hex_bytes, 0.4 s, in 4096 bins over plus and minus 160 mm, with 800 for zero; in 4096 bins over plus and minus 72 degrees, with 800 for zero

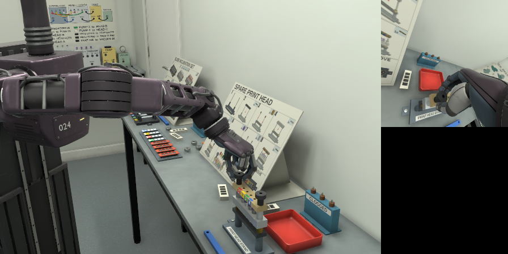R 109 404 811, 1 100 -2, 94 -1 -35, 19, tips 9 21 104, 20 53 105, 6 53 106, -9 36 47, -18 35 43. Base. Camera 559, -1 33 95, 100 3 0

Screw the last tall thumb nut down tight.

8058028018008008008958227B880180187B8008008967FC8057E684A7FF7F4833800800800
